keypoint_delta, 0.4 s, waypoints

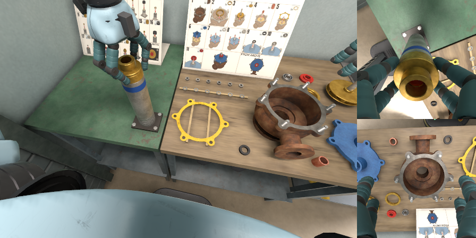R 365 168 210, 0 100 0, -98 0 21, 112, tips 19 -66 131, 19 66 131, -19 66 131, -19 -66 131. L -116 227 280, 0 100 0, 57 0 82, 44, tips 19 30 131, 19 -30 131, -19 -30 131, -19 29 131. Base. Camera 1288, 0 85 53, 100 0 0

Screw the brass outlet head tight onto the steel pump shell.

R500500500i500500500 L500499500501501479498501521t500486497i500522494m500520494r500480495 B500500500
